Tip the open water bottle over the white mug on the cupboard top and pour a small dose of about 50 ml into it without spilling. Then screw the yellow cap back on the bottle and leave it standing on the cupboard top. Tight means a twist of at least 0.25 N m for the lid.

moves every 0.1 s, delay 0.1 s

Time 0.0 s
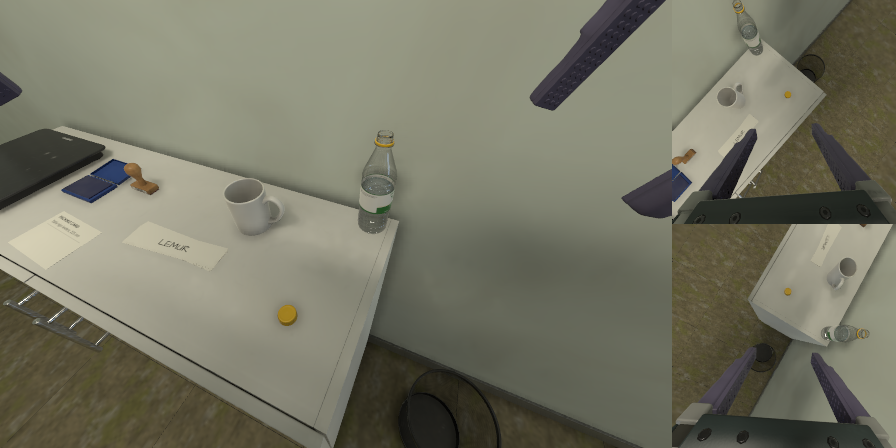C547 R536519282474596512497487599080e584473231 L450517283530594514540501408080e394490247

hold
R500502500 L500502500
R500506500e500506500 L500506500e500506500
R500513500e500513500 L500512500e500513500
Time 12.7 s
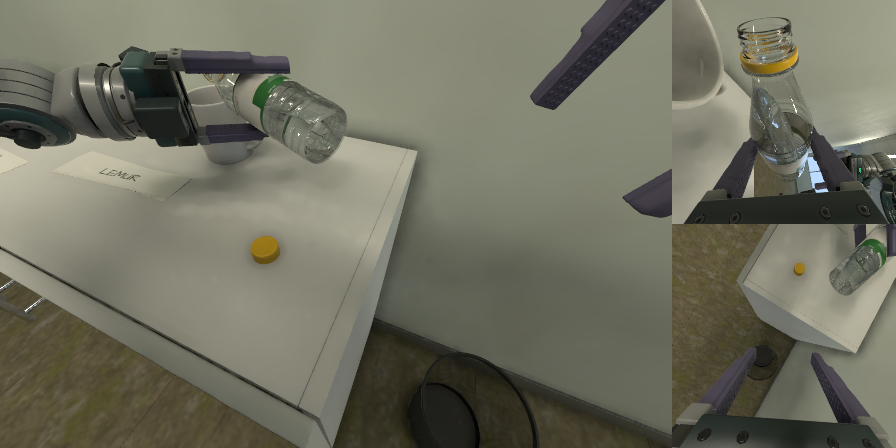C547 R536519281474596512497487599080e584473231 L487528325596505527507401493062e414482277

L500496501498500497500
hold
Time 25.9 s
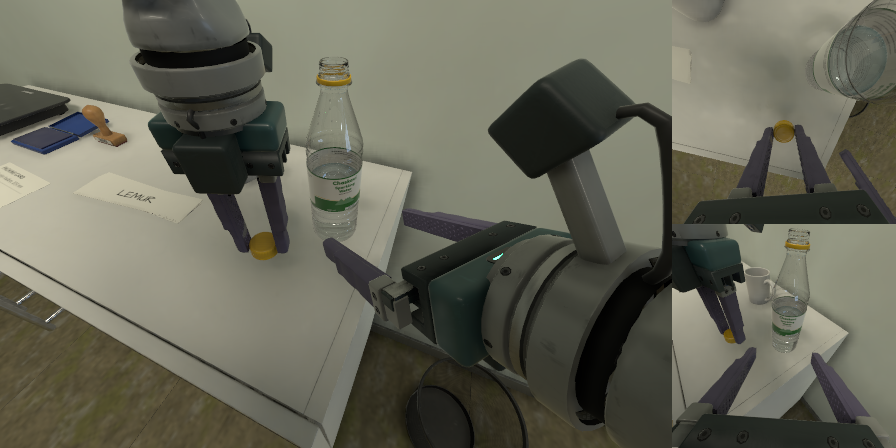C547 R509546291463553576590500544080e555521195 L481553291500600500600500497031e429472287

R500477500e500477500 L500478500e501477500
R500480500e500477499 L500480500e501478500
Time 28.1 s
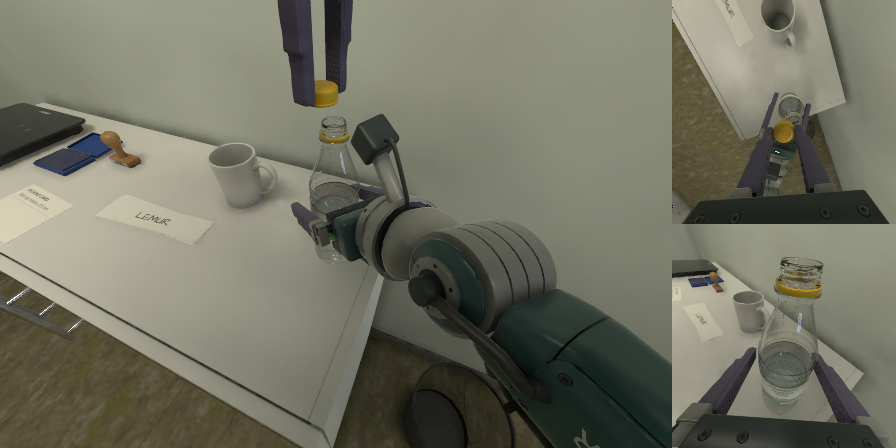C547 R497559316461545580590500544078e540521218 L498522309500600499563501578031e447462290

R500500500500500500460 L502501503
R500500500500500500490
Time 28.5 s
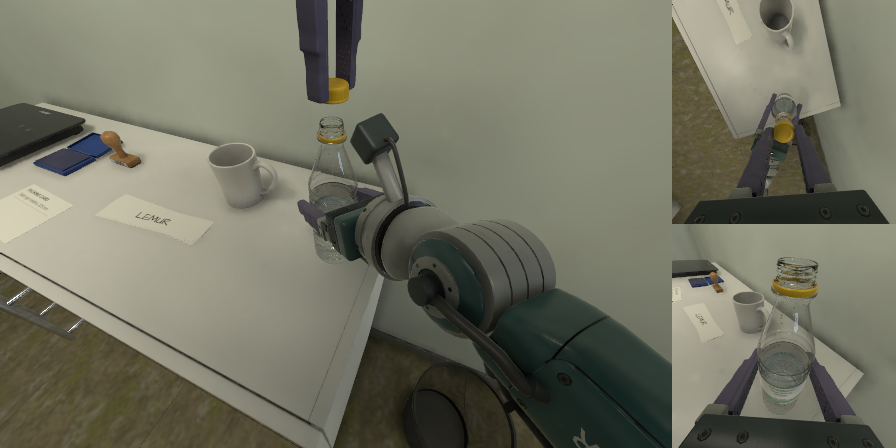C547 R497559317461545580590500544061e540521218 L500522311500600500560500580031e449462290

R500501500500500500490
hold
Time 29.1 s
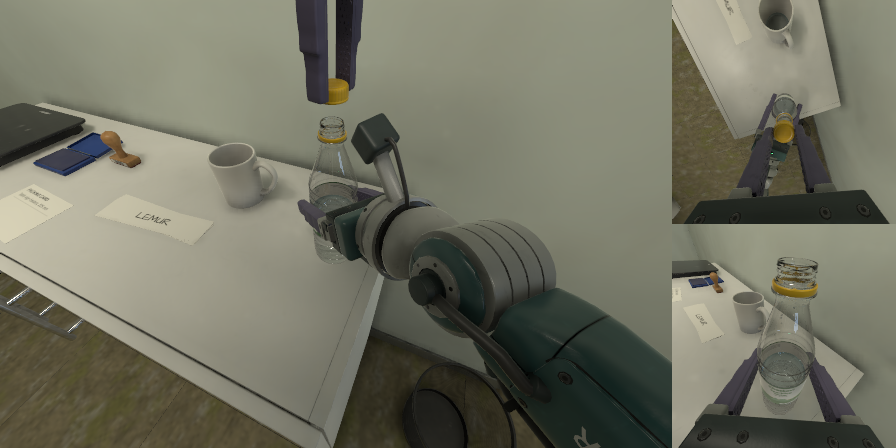C547 R497559317460545580590500544061e540521218 L500523311500600500560500580031e449462290

L500507501
L499511501
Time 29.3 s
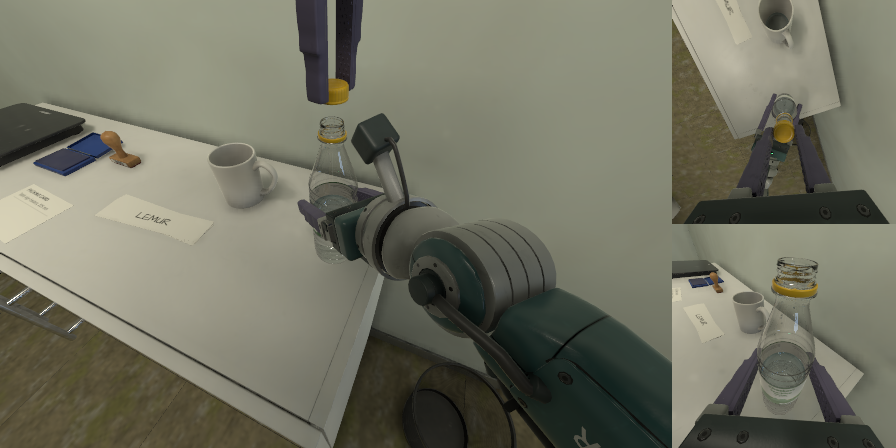C547 R497559317460545580590500544061e540521218 L500523311500600500560500580031e449462290

L500511500
L500510500
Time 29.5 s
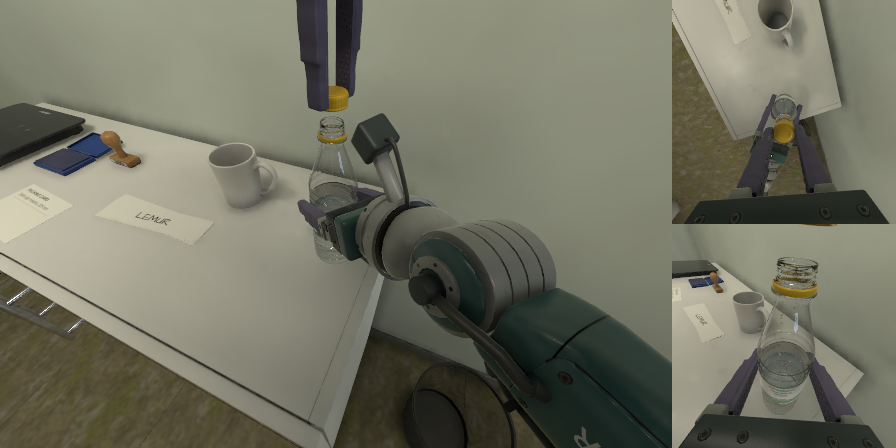C547 R497559317460545580590500544061e540521218 L500525311500600500560500580031e449463290

L500508500
L500506500
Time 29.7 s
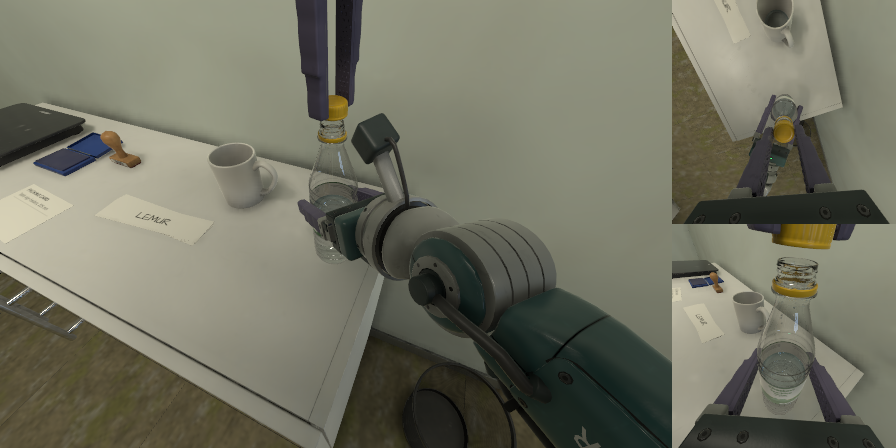C547 R497559317460545580590500544061e540521218 L500527311500600500560500580031e449464290

L499505500
L499505500
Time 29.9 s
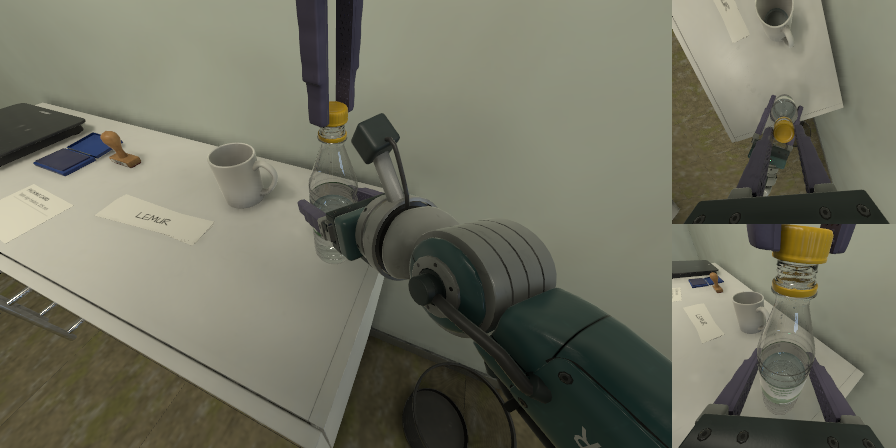C547 R497559317460545580590500544061e540521218 L500528311500600500560500580031e449465290

L499505500
hold
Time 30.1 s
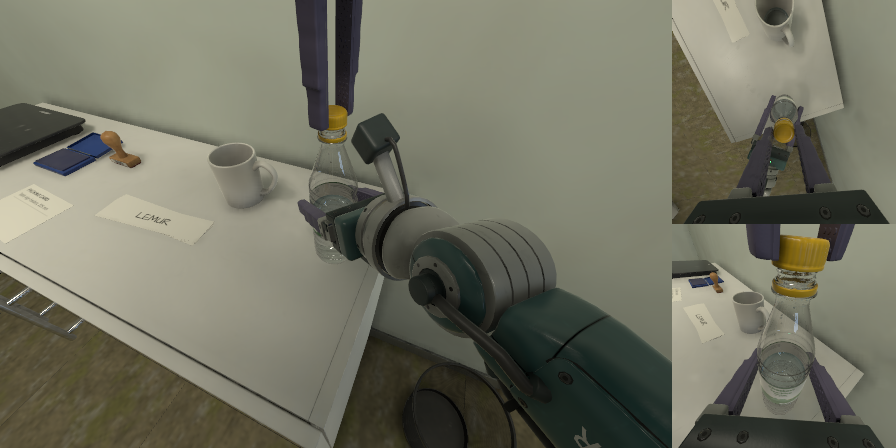C547 R497559317460545580590500544061e540521218 L500529311500600500560500580031e449466290

hold
L500500500
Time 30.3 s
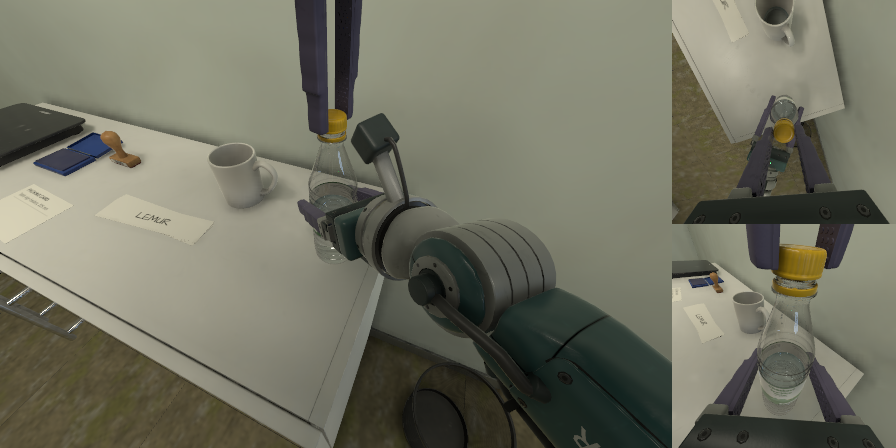C547 R497559317460545580590500544061e540521218 L500530311500600500560500580031e449466290

hold
hold
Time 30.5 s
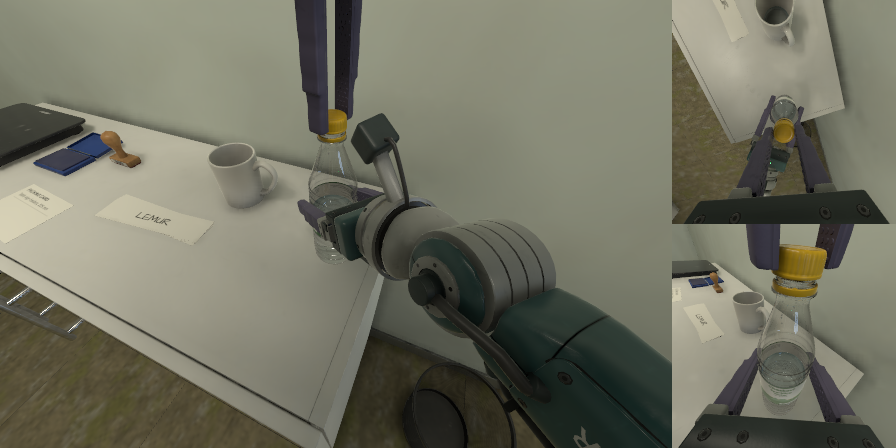C547 R497559317460545580590500544061e540521218 L500530311500600500560500580031e449466290

L500500500500511500500
L500501500500525500500
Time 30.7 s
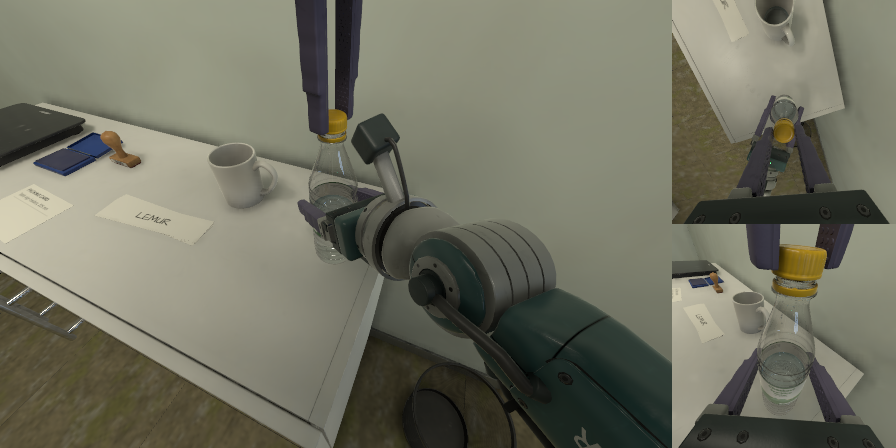C547 R497559317460545580590500544061e540521218 L500530311500600500560500580031e449466290

L500501500500541500500
L499501499500551500500
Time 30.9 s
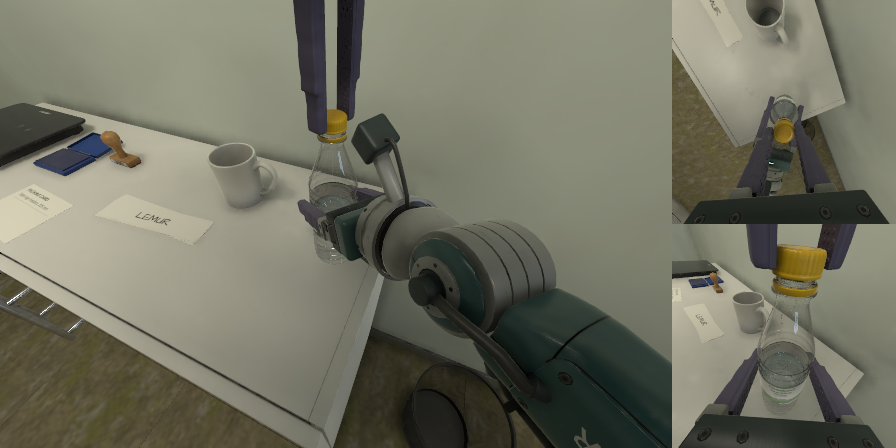C547 R497559317460545580590500544061e540521218 L500530311500600500575500566031e449466290

L499501499500556500500
L499501499500559500500
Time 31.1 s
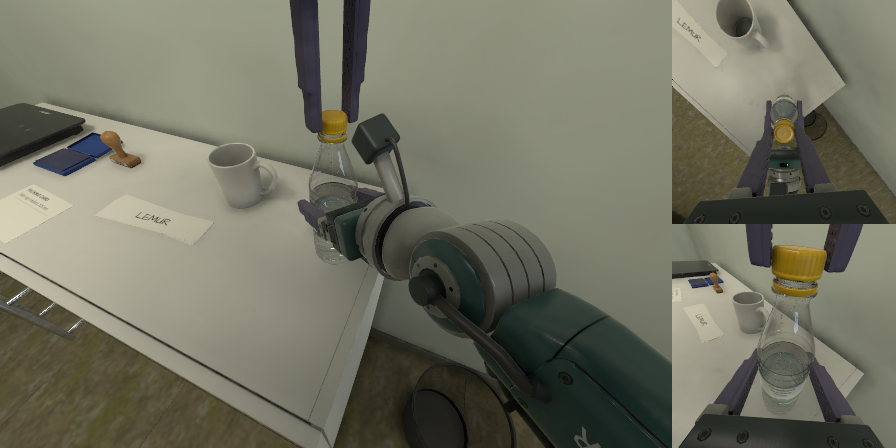C547 R497559317460545580590500544061e540521218 L500530311500600500590500544031e449466290

L499501500499559501500
L499501500499559501500
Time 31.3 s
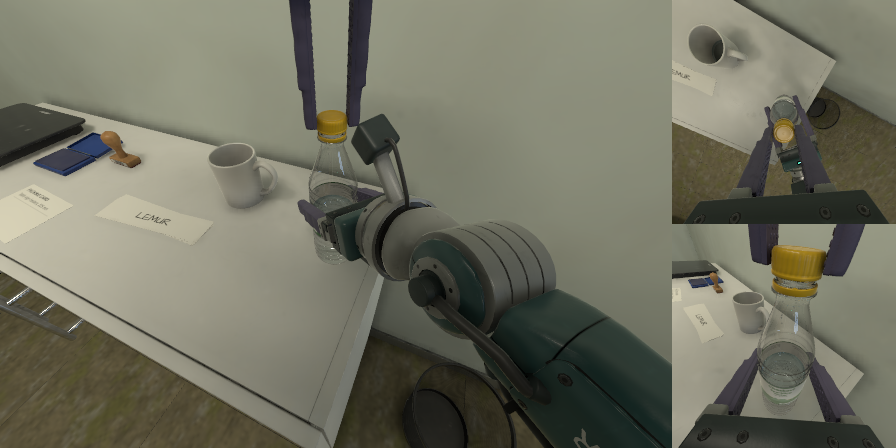C547 R497559317460545580590500544061e540521218 L500530311501600501600499506031e448466290

L499501500499559501500e500497499
L498501499500558501500
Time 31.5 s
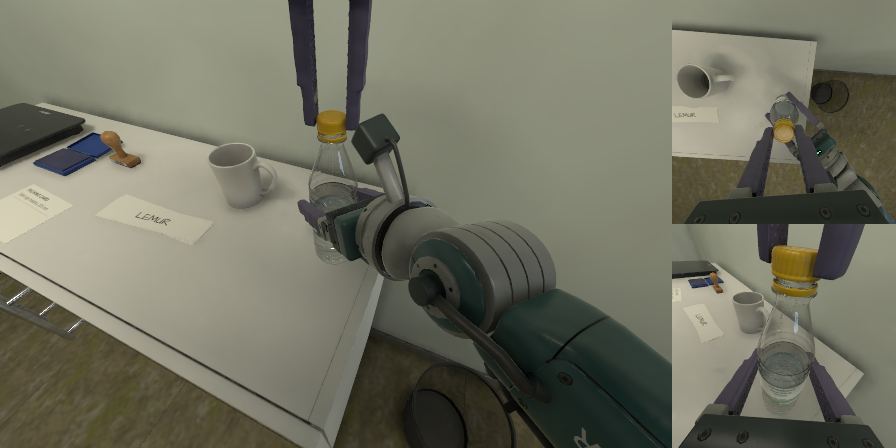C547 R497559317460545580590500544061e540521218 L500530311501600500594500467031e448467290

L498501500500558501500
L499501500500559501500
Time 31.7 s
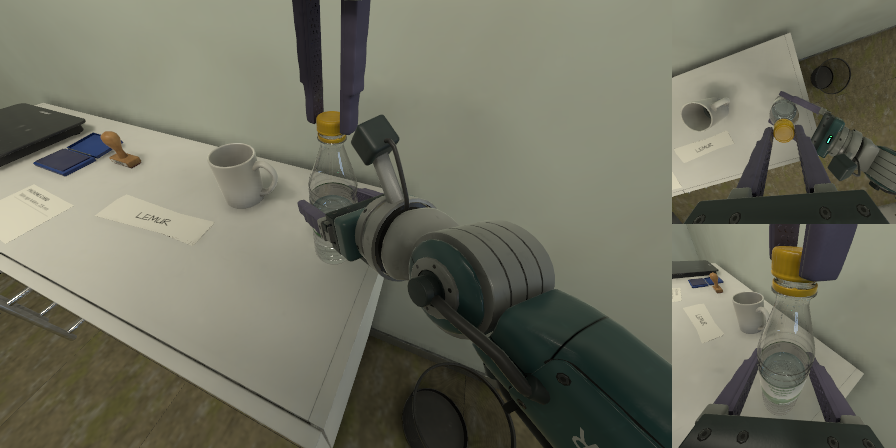C547 R497559317460545580590500544061e540521218 L500530311501600500575500434031e448466290

L499501501500559501500
L499501500500559501500
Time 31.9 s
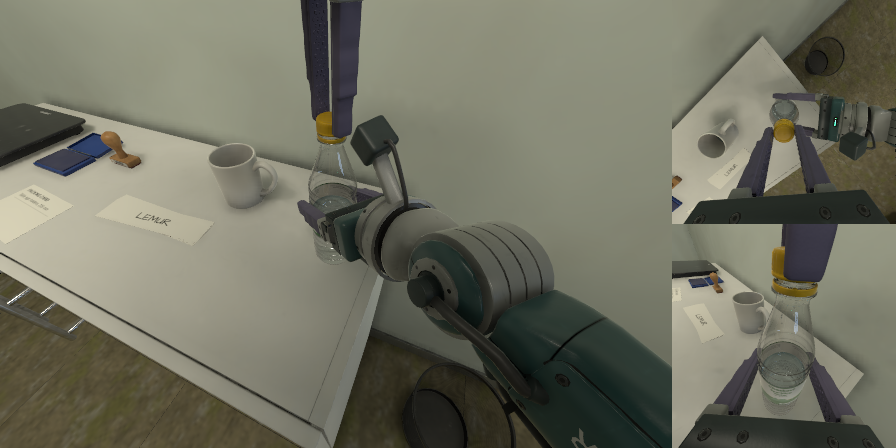C547 R497559317460545580590500544061e540521218 L500530311501600500543500410031e448466290

L499501500500560501500
L499501500500559501500
